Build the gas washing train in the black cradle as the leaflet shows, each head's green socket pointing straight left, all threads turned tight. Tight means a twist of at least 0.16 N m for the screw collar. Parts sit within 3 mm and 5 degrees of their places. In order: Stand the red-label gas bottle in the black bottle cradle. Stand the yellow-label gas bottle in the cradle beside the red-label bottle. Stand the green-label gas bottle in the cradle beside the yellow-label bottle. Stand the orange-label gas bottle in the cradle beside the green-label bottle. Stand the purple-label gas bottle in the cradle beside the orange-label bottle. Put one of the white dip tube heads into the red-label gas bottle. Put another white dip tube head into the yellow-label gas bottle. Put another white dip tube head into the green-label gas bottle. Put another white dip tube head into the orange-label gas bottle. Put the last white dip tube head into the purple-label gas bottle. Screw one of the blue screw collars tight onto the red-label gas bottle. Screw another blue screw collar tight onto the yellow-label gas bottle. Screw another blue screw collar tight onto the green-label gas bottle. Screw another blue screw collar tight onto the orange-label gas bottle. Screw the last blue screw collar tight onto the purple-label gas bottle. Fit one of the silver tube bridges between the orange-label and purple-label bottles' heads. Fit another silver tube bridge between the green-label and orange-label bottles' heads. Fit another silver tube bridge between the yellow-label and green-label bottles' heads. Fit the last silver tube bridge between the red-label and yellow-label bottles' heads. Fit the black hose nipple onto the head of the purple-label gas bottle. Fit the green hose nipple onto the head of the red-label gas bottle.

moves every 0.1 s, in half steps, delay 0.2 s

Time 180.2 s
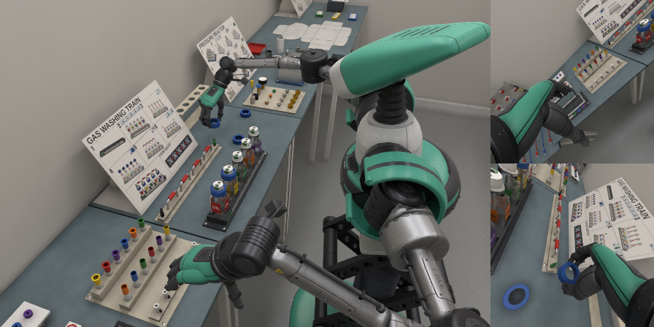C539 R466705568500600501442500419041t516520624i524577625m506576625r490542556l478542551e554645560 L476656351500600500586500449096t515512623i521394624m504394625r487393622l472396602e568644314

R532472406500418498500e478486487
R532474406498418499500e473484484
R532474406498416499500e470482481
R533474407500416498500
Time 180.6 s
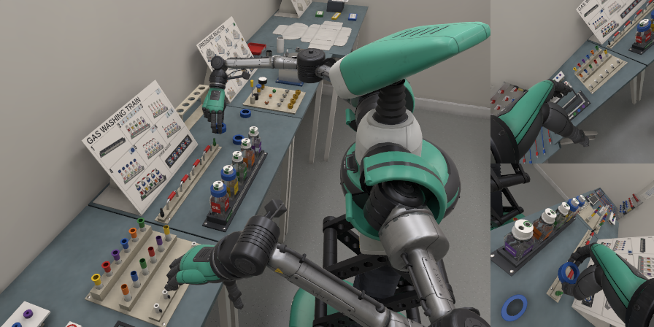C539 R472699550499600501495501400041t516520624i524577625m506576625r490543556l478542551e550643558 L476656351500600500586500449096t515512623i521394624m504394625r487393622l472396602e567644314

R535474407500416498500
R532474406500418498500
R532474406500418498500
R532474406500416498500e466484469
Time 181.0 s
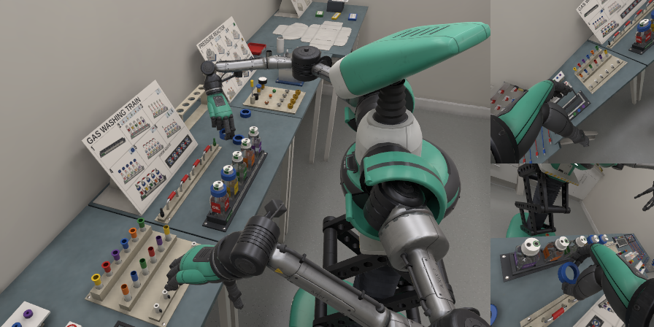C539 R479694532500600500550500413041t516520624i524577625m506576625r490543556l478542551e544640554 L476656351500600500586500449096t515512623i521394624m504394625r487393622l472396602e568644314

R533474409500418498500e465480467
R533474409500420498500e464472464
R527488427500434498500e471470466
R517514459500456500500
